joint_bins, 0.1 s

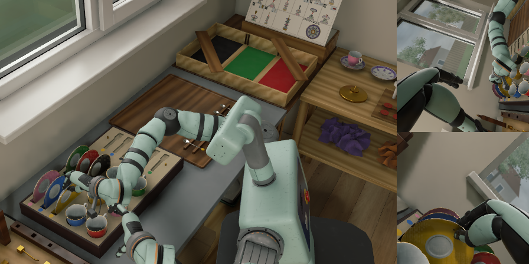R joints 124 24 -93 78 74 -119 148, 708 18 124, 55 -23 -80, 73 -33 60, 0, tips 12 38 103, 22 47 107, 3 47 105. L joints 29 87 48 114 142 -80 -5, 470 310 330, 58 -26 -77, -30 81 -50, 81, tips 13 10 103, 18 -89 104, 3 -90 105. Torso joints 74. Camera 241 1026 1259, 7 -77 -64, -99 -15 7

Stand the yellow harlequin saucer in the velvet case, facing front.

127 128 127 127 127 129 128 0 128 128 128 128 128 128 128 128 128 128 128 128 128 128 128 128 255 128 128 128 128 128 128 128 128 128 128
